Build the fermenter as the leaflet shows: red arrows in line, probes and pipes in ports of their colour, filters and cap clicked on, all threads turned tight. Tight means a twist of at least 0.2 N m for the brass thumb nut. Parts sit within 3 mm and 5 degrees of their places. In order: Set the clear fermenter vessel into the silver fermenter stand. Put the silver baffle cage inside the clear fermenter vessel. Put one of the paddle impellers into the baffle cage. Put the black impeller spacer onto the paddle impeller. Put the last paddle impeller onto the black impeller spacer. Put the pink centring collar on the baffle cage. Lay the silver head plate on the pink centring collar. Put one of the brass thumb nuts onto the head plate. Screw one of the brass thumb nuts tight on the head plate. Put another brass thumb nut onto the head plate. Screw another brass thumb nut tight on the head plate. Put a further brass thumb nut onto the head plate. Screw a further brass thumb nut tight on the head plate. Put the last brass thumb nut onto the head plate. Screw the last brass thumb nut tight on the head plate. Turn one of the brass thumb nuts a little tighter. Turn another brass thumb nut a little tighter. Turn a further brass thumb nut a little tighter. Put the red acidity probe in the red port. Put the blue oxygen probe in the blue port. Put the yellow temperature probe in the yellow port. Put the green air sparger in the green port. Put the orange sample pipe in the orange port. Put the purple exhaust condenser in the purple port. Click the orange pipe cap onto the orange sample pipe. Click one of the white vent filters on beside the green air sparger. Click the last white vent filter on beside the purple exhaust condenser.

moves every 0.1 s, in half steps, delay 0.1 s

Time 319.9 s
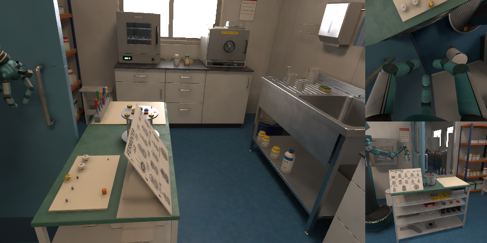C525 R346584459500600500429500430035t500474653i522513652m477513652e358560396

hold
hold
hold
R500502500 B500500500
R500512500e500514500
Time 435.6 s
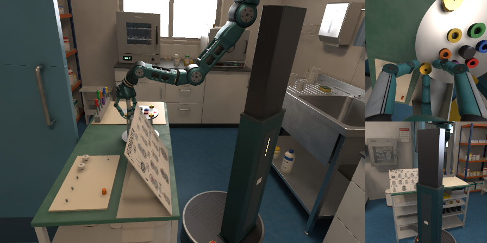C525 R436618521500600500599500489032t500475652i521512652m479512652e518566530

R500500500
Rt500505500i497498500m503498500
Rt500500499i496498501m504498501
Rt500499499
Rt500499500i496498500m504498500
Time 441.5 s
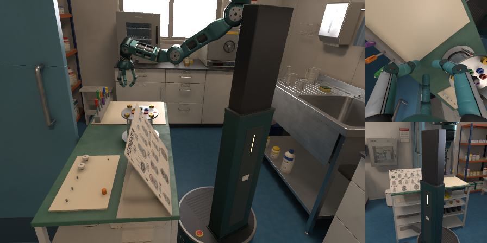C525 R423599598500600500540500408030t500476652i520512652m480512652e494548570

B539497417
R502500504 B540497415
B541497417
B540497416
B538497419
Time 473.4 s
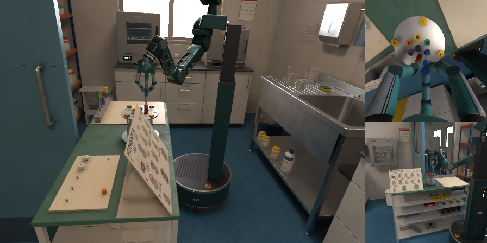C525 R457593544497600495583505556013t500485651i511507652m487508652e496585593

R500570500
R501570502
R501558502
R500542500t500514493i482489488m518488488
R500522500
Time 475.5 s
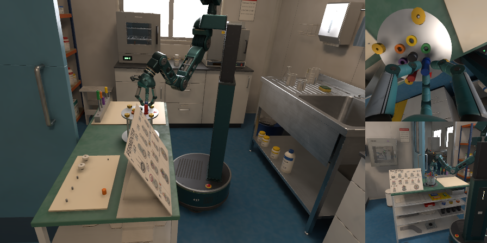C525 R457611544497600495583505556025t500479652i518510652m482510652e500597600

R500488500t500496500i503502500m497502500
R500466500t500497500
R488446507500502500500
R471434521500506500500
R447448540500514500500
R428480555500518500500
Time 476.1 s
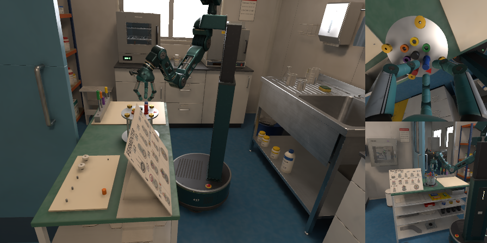C525 R453600546497600495584505554032t500476652i521512652m479512652e494590597

R417508567500522500500
R413516572500524500500
R415514575500524500500
R419512577500522500500
R420512579501522502500
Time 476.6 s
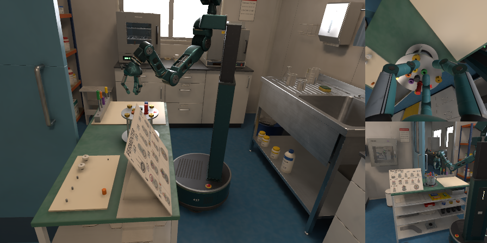C525 R432602564496600496593505536032t500476652i521512652m479512652e483591607

R421512581501522502500
R424512581501524502500
R425512583500522500500
R428512584500522500500
R427512587499522503500
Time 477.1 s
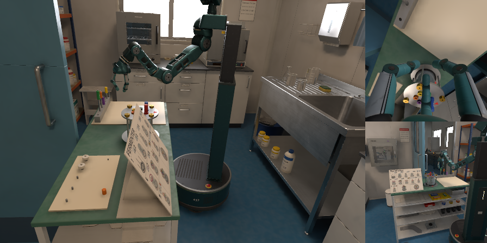C525 R414604582496600497598505519032t500476652i521512652m479512652e476590616

R430512587499522503500
R434512589501522502500
R435510591501520502500
R436510593501520502500
R438510593500520500500
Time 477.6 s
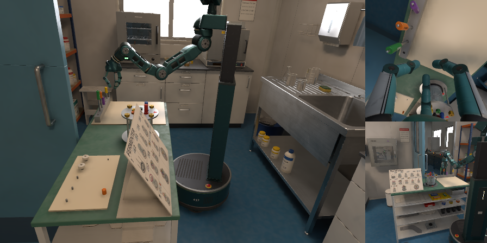C525 R395608607494600498600506498032t500476652i521512652m479512652e466587630

R441512594500520500500
R442510596499520503500
R444510599499520503500
R447510600501520502500
R449512599501520502500
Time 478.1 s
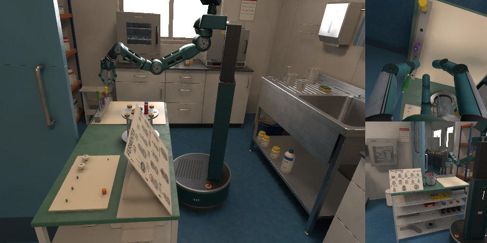C525 R381610629494600498598506482032t500476652i521512652m479512652e460582640

R451516598501518502500
R454522595501518502500
R464528582501514502500
R476530555501510502500
R486526530
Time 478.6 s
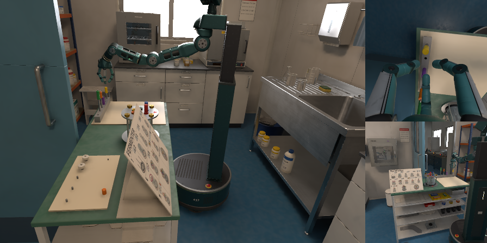C525 R369616655494600500594506466032t500476652i521512652m479512652e454571653

hold
hold
hold
hold
hold
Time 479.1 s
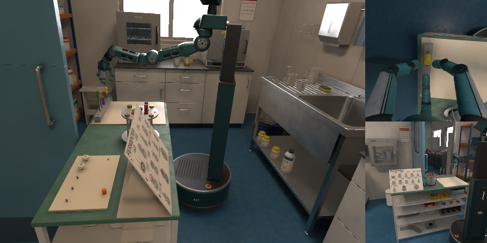C525 R367619657493600500593506465032t500476652i521512652m479512652e453570653

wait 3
R500516500
R502530499
R503536501
R500532500
R500532500
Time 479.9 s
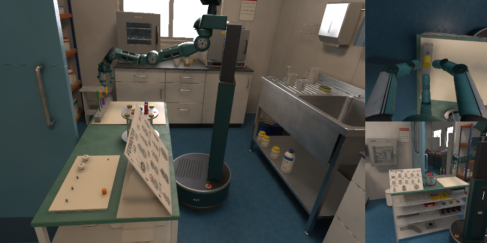C525 R368624657493600500594506465032t500476652i521512652m479512652e454571653

R500530500
R500520500
hold
R500500500
hold
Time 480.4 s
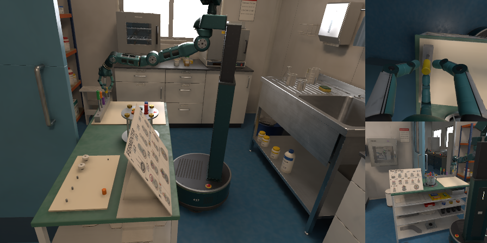C525 R368629657493600500594506465032t500476652i521512652m479512652e454572653

hold
Rt500502500i498499500m502499500
Rt500505500i496498500m503498500
hold
Rt500505500i496498500m504498500
Rt500505500i496498500m504498500
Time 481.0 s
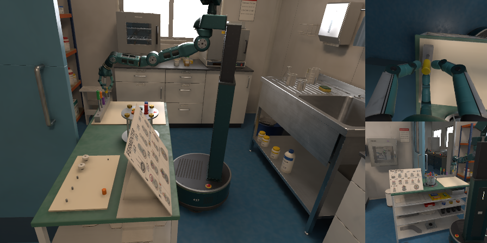C525 R368629657493600500594506465025t500480652i518511652m481511652e454572653

Rt500505500i496498500
Rt500505500i496498500m504498500
Rt500505500i496498500m504498500
Rt500503498i496498498m504498498
Rt500508495i488493493m511494493
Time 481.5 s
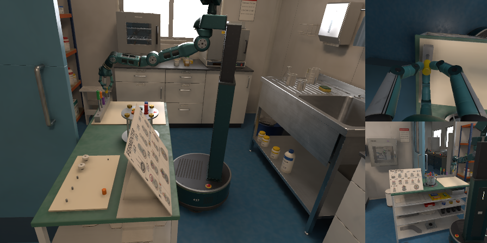C525 R368629657493600500594506465016t500486653i515509653m485509653e454572653

Rt500514491i481489487m518490488
Rt500515492i480489487m519489488
R500496500i481489488
R500478500
R500458500
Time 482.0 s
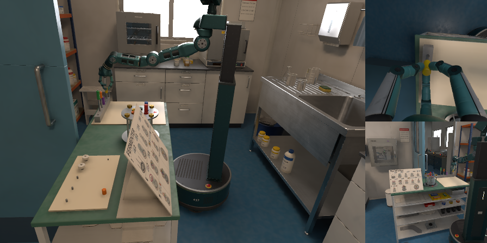C525 R368629657493600500594506465013t500487651i513508652m486508651e454572653

R500442500
R501434497
R506428480500498500500
R514428458500494500500
R525438432499490498500
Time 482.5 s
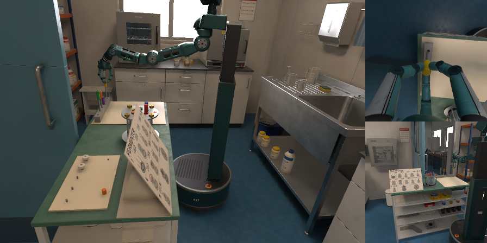C525 R368615656493600500594507465013t500487651i513508652m486508651e454570652

R534448415499488498500
R537456405499486498500
R539458404502486499500
R542466402502484499500
R546472400499484498500
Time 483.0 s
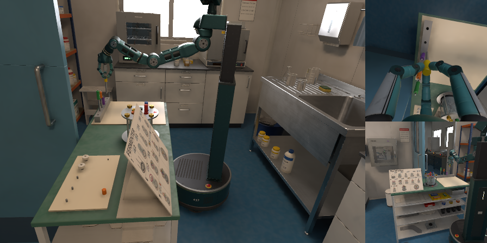C525 R376601635493600499597507476013t500487651i513508652m486508651e456574642

R548476401499484498500
R551476401499484498500
R552478403499484498500
R553476405499484498500
R556476405502482499500
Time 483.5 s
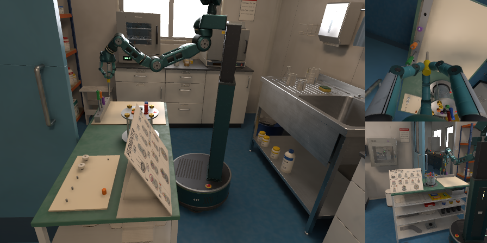C525 R390594607494600498599506491013t500487651i513508652m486508651e462576625

R556476405502482499500
R559476406499482498500
R560476408499484498500
R562476411499484498500
R565476412500482500500
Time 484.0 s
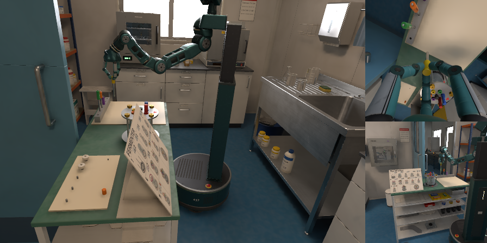C525 R405588583494600498600506506013t500487651i513508652m486508651e469575612

R566474413500482500500
R567474412500482500500
R569474414499482498500
R571476417501482497500
R573476418501482497500
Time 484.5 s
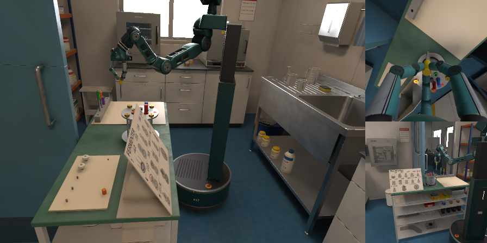C525 R422582561495600497597506522013t500487651i513508652m486508651e477571599

R575480420500484500500
R571494424500484500500
R564510436500486500500
R539528461499490498500
R516538485
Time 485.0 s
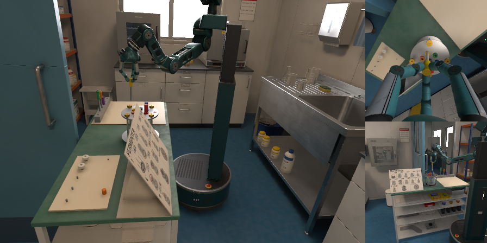C525 R440581543496600497593505535013t500487651i513508652m486508651e487570590

R502528499
hold
R500500500498500501500
hold
hold
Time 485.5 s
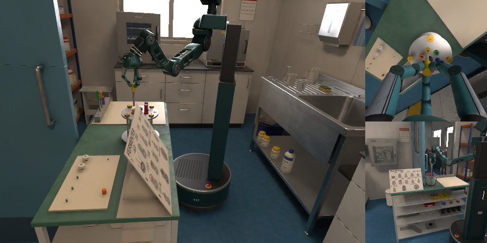C525 R441585542496600496593505536013t500487651i513508652m486508651e488573591

hold
hold
R499500503
hold
R499500503
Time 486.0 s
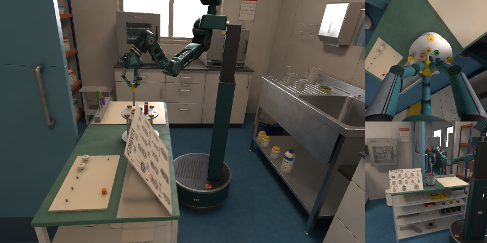C525 R441586542496600496593505536013t500487651i513508652m486508651e488573591

hold
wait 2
R500510500502500499500
R497520499502500496500
R497522499
R497516499
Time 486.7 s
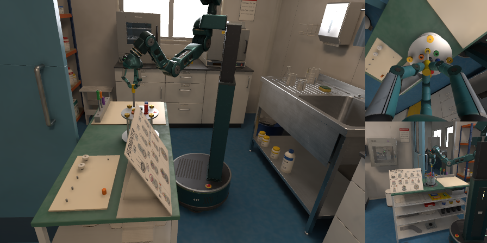C525 R440588542498600497593503536013t500487651i513508652m486508651e488574591

R500514500
R500512500
R501508502
hold
hold
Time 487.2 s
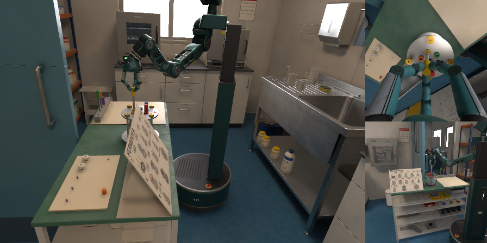C525 R440591542498600497593503536013t500487651i513508652m486508651e488576592

hold
R500516500
R500532500
R500550500
R500556500
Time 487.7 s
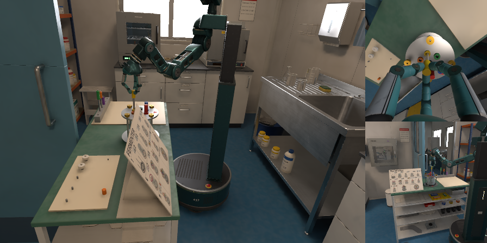C525 R440596542498600497593503536013t500487651i513508652m486508651e489578593

R501562502
R500558500
R500548500
R500534500
R501518502
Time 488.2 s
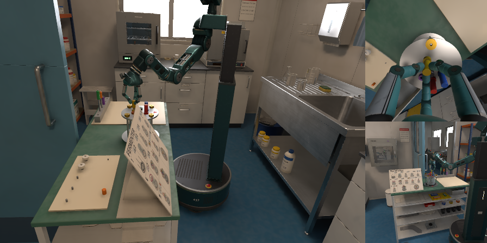C525 R440610542498600497593503536013t500487651i513508652m486508651e491586596

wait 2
R500500500t500510495i485492491m514492492
Rt500503499i495497498m505497498
Rt500499500i501500500m499500500
Rt500499500
Rt500498500i501501500m499501500
Rt500498500i502501500m498501500
Rt500497500i502501500m497501500
